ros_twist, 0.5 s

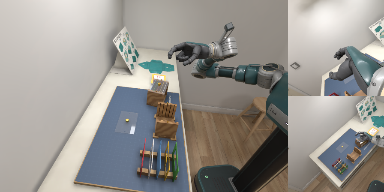R 544 -154 393, 77 56 -30, 61 -78 12, 55, tips 15 12 124, 24 80 126, 6 83 125, -10 40 66, -22 39 60. Base. Camera 772 401 642, -15 -78 -61, -99 13 6

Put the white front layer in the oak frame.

twist: {linear: {x: 0.059, y: 0.115, z: -0.116}, angular: {x: -0.51, y: 0.39, z: 0.33}}
gripper: {position: 0.019}
thumb: {thumb_x: 0.000, thumb_y: 0.027, thumb_z: 0.000}
index: {index_x: 0.000, index_y: -0.026, index_z: 0.000}
middle: {middle_x: 0.000, middle_y: -0.030, middle_z: 0.000}
ring: {ring_x: 0.000, ring_y: 0.000, ring_z: 0.000}
little: {little_x: 0.000, little_y: 0.000, little_z: 0.000}
cmd_vel: {linear: {x: 0.000, y: 0.000}, angular: {z: 0.000}}
